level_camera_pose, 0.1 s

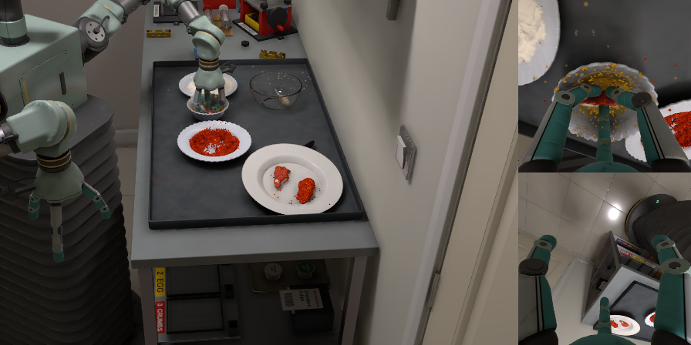R -348 879 1016, 0 100 0, -6 0 100, 142, tips 0 -82 147, 71 41 147, -71 41 147. L -117 1079 1808, 0 100 0, 95 0 -30, 15, tips 0 11 147, 13 -7 147, -17 -11 148. Base. Camera 1108, 2 59 81, 100 -3 0
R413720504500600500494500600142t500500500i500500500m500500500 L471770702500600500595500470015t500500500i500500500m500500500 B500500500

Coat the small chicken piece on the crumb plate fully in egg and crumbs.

Rt500499500 L470770701500600500595500470000t500497498i496501499m506505497
